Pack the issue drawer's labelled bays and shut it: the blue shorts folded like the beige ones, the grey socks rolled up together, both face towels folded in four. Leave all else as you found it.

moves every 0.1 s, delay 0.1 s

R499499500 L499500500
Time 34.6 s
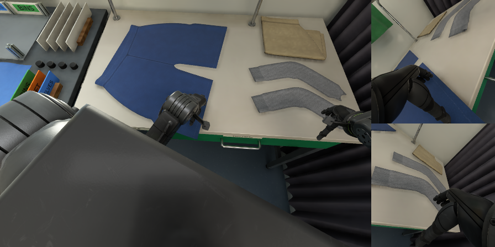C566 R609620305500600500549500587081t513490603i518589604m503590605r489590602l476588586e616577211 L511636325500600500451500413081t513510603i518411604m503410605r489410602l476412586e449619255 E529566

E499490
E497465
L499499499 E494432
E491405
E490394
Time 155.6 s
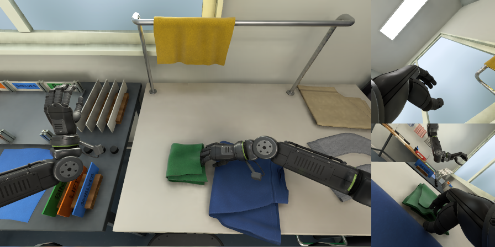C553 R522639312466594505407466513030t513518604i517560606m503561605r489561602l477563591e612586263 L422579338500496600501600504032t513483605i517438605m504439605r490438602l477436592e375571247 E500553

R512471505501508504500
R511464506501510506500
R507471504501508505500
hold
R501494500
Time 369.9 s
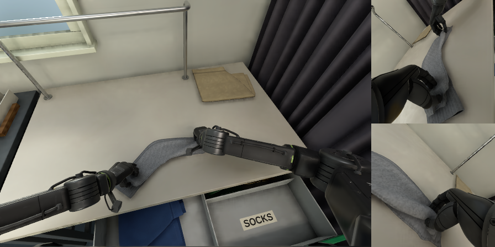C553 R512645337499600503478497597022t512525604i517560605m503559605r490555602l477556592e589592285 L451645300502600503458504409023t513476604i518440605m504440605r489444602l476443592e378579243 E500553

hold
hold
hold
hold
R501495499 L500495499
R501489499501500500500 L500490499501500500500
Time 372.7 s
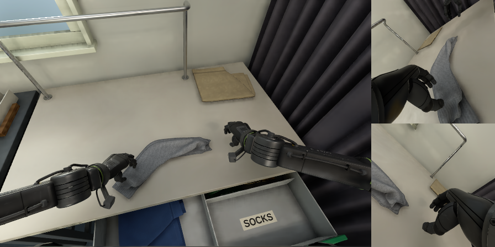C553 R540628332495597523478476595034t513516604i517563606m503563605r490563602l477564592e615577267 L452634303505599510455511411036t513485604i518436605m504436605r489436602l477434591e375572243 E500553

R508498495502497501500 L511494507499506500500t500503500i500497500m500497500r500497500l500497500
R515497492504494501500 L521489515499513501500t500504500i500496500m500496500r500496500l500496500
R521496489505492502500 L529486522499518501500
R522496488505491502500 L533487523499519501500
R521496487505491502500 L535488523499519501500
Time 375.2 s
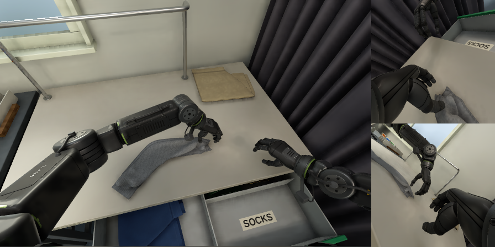C553 R562625313471588537445453569035t513516604i517563606m503563605r490563602l477564592e628551239 L521637335496600499401496489044t513489604i518433605m504432605r489432602l477430591e436590298 E500553

hold
hold
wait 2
R498499499 L498499500
hold
R498499499 L498499500
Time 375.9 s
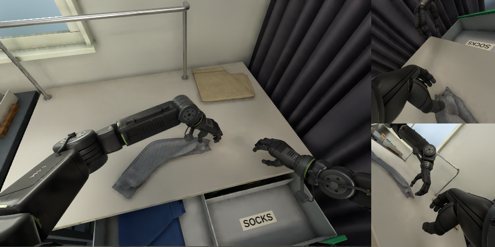C553 R562625313471588537445453569035t513516604i517563606m503563605r490563602l477564592e628552239 L521637335497600499401497489044t513489604i518433605m504432605r489432602l477430591e436590297 E500553

hold
hold
hold
L499505499
L500511499
L500515499
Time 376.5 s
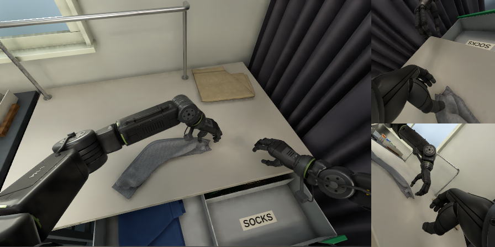C553 R562625313471588537445453569035t513516604i517563606m503563605r490563602l477564592e628552239 L521637335497600499401497489044t513489604i518433605m504432605r489432602l477430591e435590297 E500553

L501516499
L501517499
L501516499
L500511499
hold
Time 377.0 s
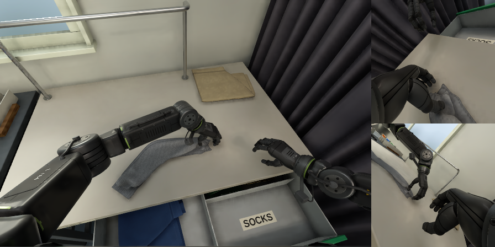C553 R562625313471588537445453569035t513516604i517563606m503563605r490563602l477564592e628552239 L522644335497600499401497489044t513489604i518433605m504432605r489432602l477430591e437592296 E500553

hold
hold
hold
L499501499500500501500
L500502499500500503500
hold
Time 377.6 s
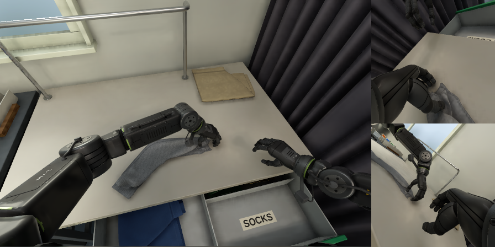C553 R562625313471588537445453569035t513516604i517563606m503563605r490563602l477564592e628552239 L522645335496600499401496489044t513489604i518433605m504432605r489432602l477430591e438593296 E500553

hold
hold
L498500499t500496500i500503500m500502500r500503500l500504500
L496500499500500501500t500494500i500505500m500505500r500505500l500507500
Lr500505500
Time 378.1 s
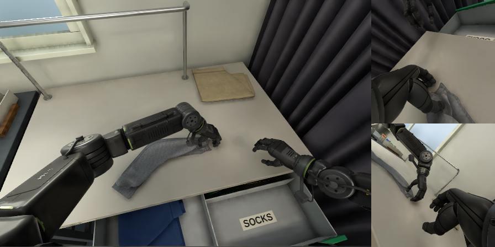C553 R562625313471588537445453569035t513516604i517563606m503563605r490563602l477564592e628552239 L522646335494600499401494489042t512488604i518434605m504434605r489434602l477433591e439592296 E500553

L496501499500500502500t500495500i500504500m500504500r500505500l500506500
L496501499500500502500t500496500i500504500m500504500r500505500l500506500
L495500499500500502500t500496500i500504500m500504500r500505500l500505500
L495500499500500502500t500496500m500504500r500505500l500505500
L495500499500500503500t500495500i500504500m500504500r500505500l500505500
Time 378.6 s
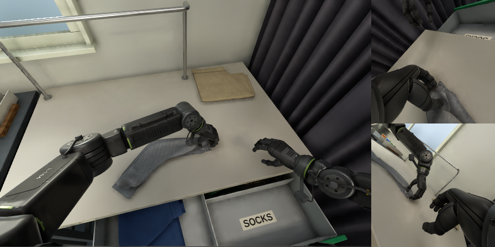C553 R562625313471588537445453569035t513516604i517563606m503563605r490563602l477564592e628552239 L520645335491600499401491489030t512483604i518440605m504441605r489442602l477442591e438592297 E500553

L495500499499500504500t500496500m500504500r500505500l500505500
L496500499499500504500t500496500i500504500m500504500r500505500l500505500
L496501499499500504500t500496500i500503500m500504500r500505500l500504500
L496501499500500505500t500496500i500503500m500504500r500505500l500504500
L496501499500500506500t500496500i500503500m500504500r500505500l500504500
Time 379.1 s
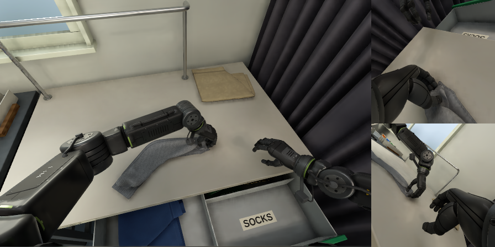C553 R562625313471588537445453569035t513516604i517563606m503563605r490563602l477564592e628552239 L519645335486599498402485489018t513477604i518445605m504447605r489449602l477450591e439591297 E500553

L496501499500500506500t500495500i500503500m500504500r500505500l500504500
L495501499499500506500t500495500i500503501m500504500r500505500l500505500
L495501499499500506500t500495500i500503501m500504500r500505500l500505500
Lt500495500i500503500m500505500r500505500l500505500
Lt500495500i500505500m500505500r500505500l500504500
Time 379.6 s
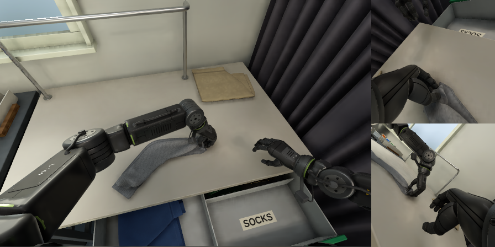C553 R562625313471588537445453569035t513516604i517563606m503563605r490563602l477564592e628552239 L517645335477597497403477489006t512470605i518451605m504453605r489457602l476457592e441589299 E500553

Lt500494500i500505500m500505500r500504500
Lt500493500i500505500m500505500
Li500506499m500506499
Lt500497499i500507499m500507499
Li500507498
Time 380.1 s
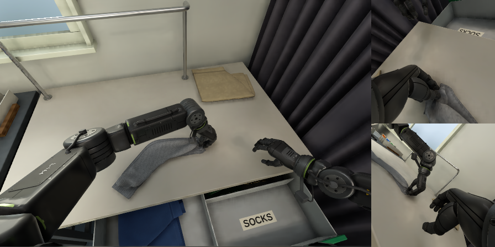C553 R562625313471588537445453569035t513516604i517563606m503563605r490563602l477564592e628552239 L517645335476597497403476489001t512469606i518455606m503457607r489462602l476460592e441589299 E500553

Lt500495498m500503498
Lt501484496i499504498m500504497
Lt502478494i498506498m500505497
Lt502475492i498508497m501506497
hold
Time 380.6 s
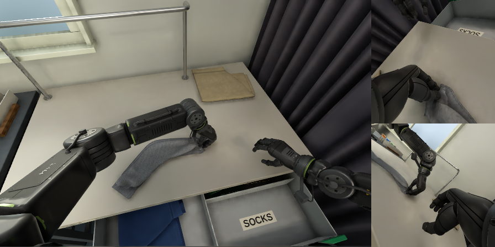C553 R562625313471588537445453569035t513516604i517563606m503563605r490563602l477564592e628552239 L517645335476597497404476489000t512469606i518456606m502458607r489462602l476460592e441589299 E500553

Li499510496
L499500499
L497495499501500496500
L495490499501500491500m500508496e482500498
L492486499502500487500
L490485498502500485500
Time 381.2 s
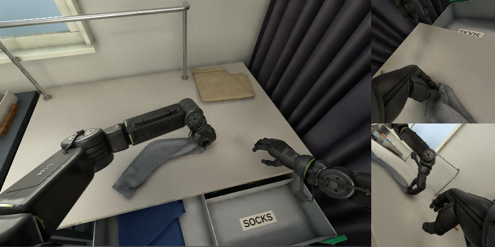C553 R562625313470588537446453569035t513516604i517563606m503563605r490563602l477564592e628552239 L516644335479598498403479489000t512468606i517457606m503457607r489462602l476460592e439589298 E500553

L487485498502500484500
L485487497502500483500
L482487497502500482500
L481489497501500482500
L485493498501500487500
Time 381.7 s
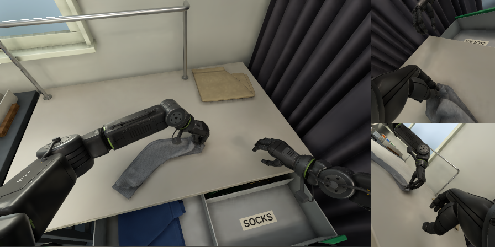C553 R562625313470588537445453569035t513516604i517563606m503563605r490563602l477564592e628551239 L512638334502600501401502489000t512467606i517456606m502458607r489462602l476460592e426591294 E500553

hold
hold
L499499499500500499500
hold
hold
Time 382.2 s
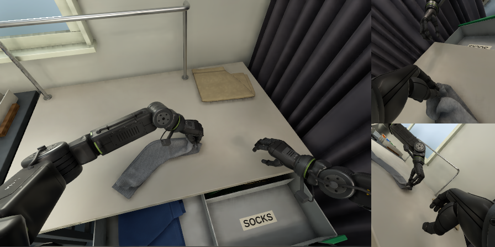C553 R562625313471588537445453569035t513516604i517563606m503563605r490563602l477564592e628552239 L509637334514599501402514489000t512467606i517456606m502458607r489462602l476460592e420593290 E500553

hold
hold
L492500498501500493500
L484501497501500487500
L478503497502500483500
L477504497502500483500
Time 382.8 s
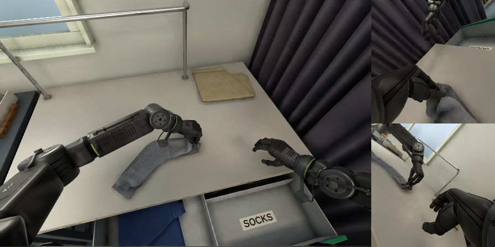C553 R562625313470588537446453569035t513516604i517563606m503563605r490563602l477564592e628552239 L507637334520598502403520489000t512467606i517456606m502458607r489462602l476460592e417594288 E500553

L479506497502500484500
L482509498502499486500
L485513498502499487500
L487516498501500489500
L491513498501500492500
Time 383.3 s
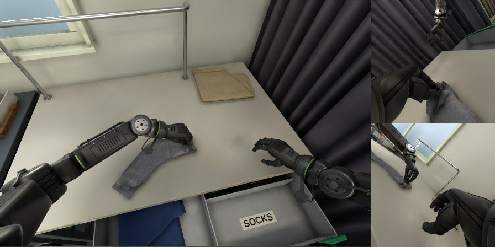C553 R562625313471588537445453569035t513516604i517563606m503563605r490563602l477564592e628552239 L500639333541591504409541490000t512467606i517456606m502458607r489462602l476460592e411600278 E500553

hold
hold
hold
hold
L499500499500500505500i500510496m502507496
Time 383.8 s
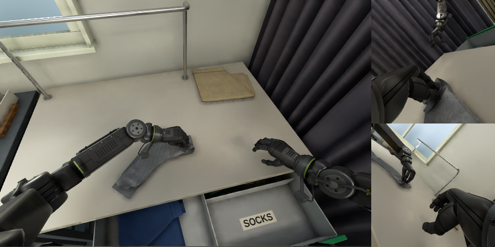C553 R562625313471588537445453569035t513516604i517563606m503563605r490563602l477564592e628552239 L499643333547588505412547490000t512467606i517456606m502458607r489462602l476460592e411603275 E500553

L498499499499500510500t501489496i501502498m501500498r499493501l498494502
L498499500498500513500t500508499i501488500m501488500r499482502l497483502
L497499500498500514500t500520499i500481500m500477499r500473500l500474500
L496499499498500513500t500524499i499479499m501479499r500478499
L495499499499500513500t500522499i499483499m501483498r501488498
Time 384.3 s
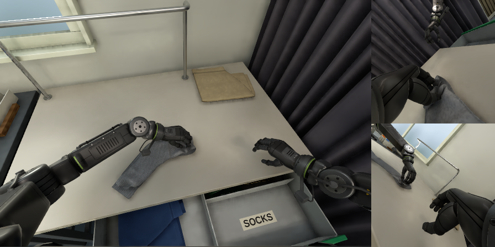C553 R562625313471588537445453569035t513516604i517563606m503563605r490563602l477564592e628552239 L498643333534594504407534490023t513477605i518441606m503441606r488440604l475439593e410599278 E500553

L494499498499500512500t500510499i500492499m500492498r501495499l502494499e497487512
L492499498499500511500t500505500i500499500m500499500e496487511
L489499498499500510500t500502500i500502500
L487499498499500509500t500499500
L486499498499500509500t500498500
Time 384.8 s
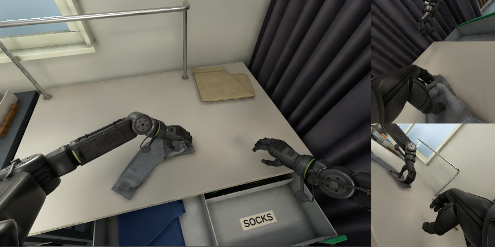C553 R562625313471588537445453569035t513516604i517563606m503563605r490563602l477564592e628551239 L494643332518598502402518489048t513491604i517431605m504431605r489432602l477430592e409594282 E500553

L488499498499500508500m500501500
L491497498499500507500
L495493499499500506500
L498487499500500505500
L500482499500500504500
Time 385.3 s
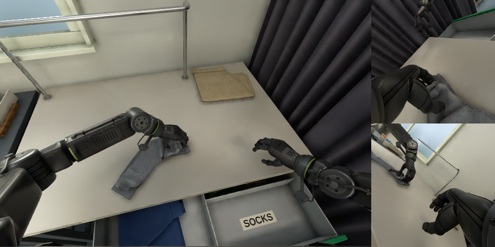C553 R562625313471588537445453569035t513516604i517563606m503563605r490563602l477564592e628551239 L490641332508600501401508489045t513490604i517432605m504432605r489432602l477430592e407591284 E500553

L502481499500500504500
L506484500499500505500
L516487501499500506500
L528489503499500507500
L540491505499500508500
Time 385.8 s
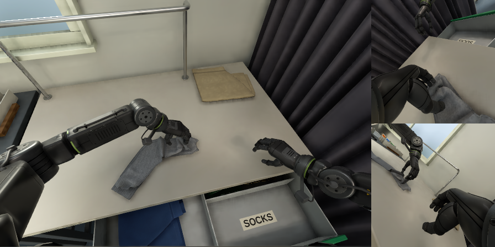C553 R562625313471588537445453569035t513516604i517563606m503563605r490563602l477564592e629551239 L493635332500600500401500489045t513490604i517432605m504432605r489432602l477430592e409588288 E500553

L546493505499500508500
L536495503500500506500
L520496501
hold
hold
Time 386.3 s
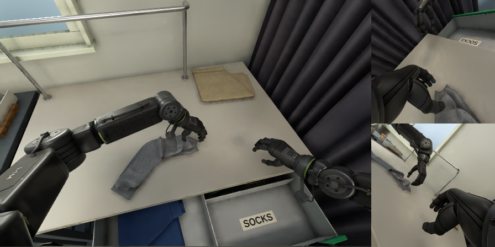C553 R562625313470588537446453569035t513516604i517563606m503563605r490563602l477564592e628551239 L506633334491600499401491489045t513490604i517432605m504432605r489432602l477430592e423587296 E500553

hold
hold
L502509502500499499500t500501500i500499500m500498500r500498500l500498500
L504518504500498498500
L505524504500497498500
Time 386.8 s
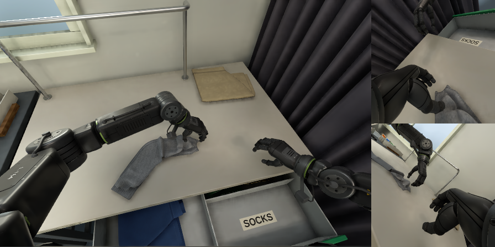C553 R562625313471588537445453569035t513516604i517563606m503563605r490563602l477564592e628551239 L507634334492600499401492488046t513490604i517432605m504431605r489431602l477429592e424587296 E500553

L504523503i500499500
L502519502501498499500
L500516500501499499500
L499513499
L499511499
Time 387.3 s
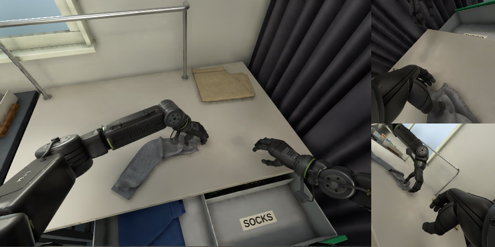C553 R562625313471588537445453569035t513516604i517563606m503563605r490563602l477564592e628551239 L509643336494600499401494486047t513490604i517431605m504430605r489430602l477428592e426591294 E500553

hold
hold
L499501499t500501500
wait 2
L498501499t500495500i500505500m500505500r500505500l500504500
L497501499500500501500
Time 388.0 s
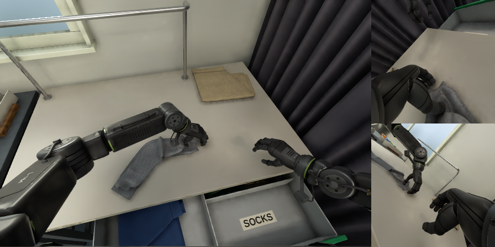C553 R562625313471588537445453569035t513516604i517563606m503563605r490563602l477564592e628551239 L509645336494600499401494485048t513491604i517431605m504431605r489430602l477428592e427592294 E500553

L496500499t500495500i500505500m500505500r500505500l500504500
L495500499t500495500i500505500m500505500r500505500l500504500
L495500498499500502500m500505500r500505500l500504500
L495500498t500496500i500505500m500505500r500505500l500504500
L496500498500500502500t500496500i500504500m500505500r500505500l500504500
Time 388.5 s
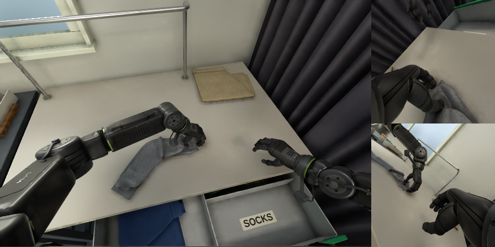C553 R562625313471588537445453569035t513516604i517563606m503563605r490563602l477564592e628552239 L507645336492600499401492485034t513485604i517439605m504439605r489439602l477436592e426592294 E500553

L496500499500500502500t500496500i500504500m500505500r500505500l500504500
L496500499500500503500t500496500i500504500m500505500r500505500l500504500
L496500499499500503500t500496500i500504500m500505500r500505500l500504500
L496500499499500504500t500496500i500504500m500505500r500505500l500505500
L496500499499500504500t500496500i500504500m500505500r500505500l500505500
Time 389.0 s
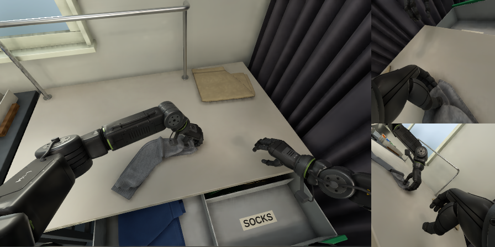C553 R562625313471588537445453569035t513516604i517563606m503563605r490563602l477564592e628551239 L506645335488599498402488486021t512479604i517445605m504447605r489447602l477442592e426591294 E500553

L496500499500500504500t500496500i500504500m500505500r500505500l500505500
L496500498500500505500t500496500i500504500m500505500r500505500l500505500
L496500498500500505500t500496500i500504500m500505500r500505500l500505500
L496501499499500505500t500496500i500505500m500505500r500505500l500505500
L496501499499500505500t500496500i500505500m500505500r500506500l500505500
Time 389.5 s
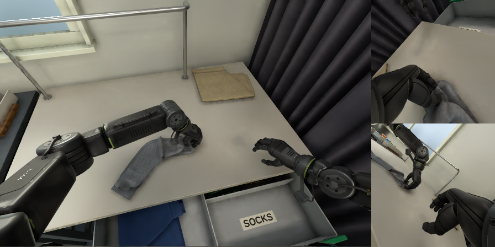C553 R562625313471588537445453569035t513516604i517563606m503563605r490563602l477564592e628551239 L504645335482598498403482486008t513473604i517451605m504454606r489454602l477450592e427590296 E500553

L496501499499500505500t500496500i500505500m500506499r500506500l500505500
Lt500495500i500505500m500506499r500505500l500506500
Lt500494500i500505499l500506500
L498501499500500501500t500496499i500506498m500504499
Lt501494498i500503499m500503498
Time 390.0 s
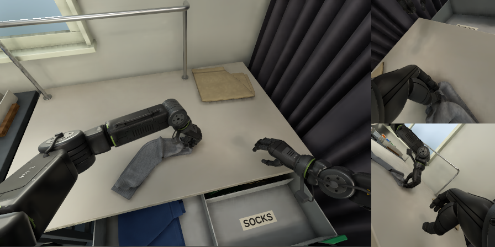C553 R562625313471588537445453569035t513516604i517563606m503563605r490563602l477564592e628551239 L503645335477597496404476486002t512472606i518456606m503459606r489461603l477458592e428589297 E500553

Lt501489497i500505499m500504498
Lt502483495i499508497m500505497
Lt502480493i499509496m501506497
hold
hold
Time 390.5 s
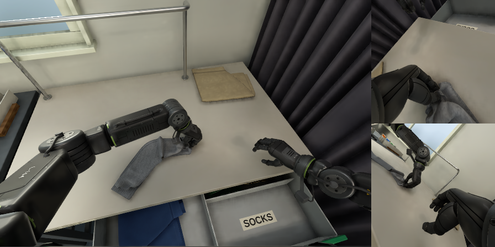C553 R562625313471588537445453569035t513516604i517563606m503563605r490563602l477564592e628551239 L503645335476597497404476486001t512471605i518457606m503459606r489462603l477460592e429589297 E500553

L501495500500500497500
L503491500501500495500
L506489500501500494500
L509490500501500495500
L512492500e507497504
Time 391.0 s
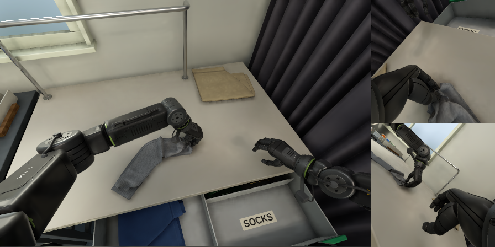C553 R562625313471588537445453569035t513516604i517563606m503563605r490563602l477564592e628551239 L505643335481598497403480486001t513471605i518457605m504458606r489462603l477460592e428589296 E500553

L515495501500500498500e512496505
L518496502
L521497502500501499500
L524498502
L525498501501502500500
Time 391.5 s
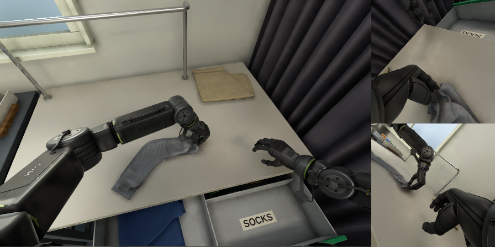C553 R562625313471588537445453569035t513516604i517563606m503563605r490563602l477564592e628552239 L512642336483598497402483486001t513471605i518457606m504458606r489462603l477460592e433588298 E500553

L519499500
L510499500
hold
hold
hold
